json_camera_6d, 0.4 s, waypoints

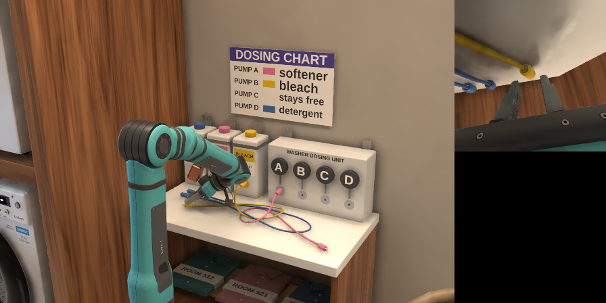R -138 178 2006, -77 50 40, -26 32 -91, 32. Camera 859, -3 -94 -33
{"arm": {"position": [-0.138, 0.178, 2.006], "rotation": [0.581, 0.805, 0.119, -0.263, 0.324, -0.909], "gripper": 0.032}}

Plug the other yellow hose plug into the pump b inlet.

{"arm": {"position": [-0.138, 0.195, 2.012], "rotation": [0.580, 0.806, 0.120, -0.263, 0.324, -0.909], "gripper": 0.032}}
